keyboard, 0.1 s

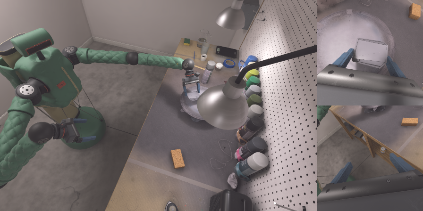R -331 749 401, 60 66 45, 59 1 -81, 110. L 293 868 787, 22 74 -63, -95 4 -30, 93. Camera 985, 4 80 61, 100 -5 0

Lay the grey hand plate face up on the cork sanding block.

R> d22 f2 w6 k1 q2 L> a10 r2 s12 e2 x10
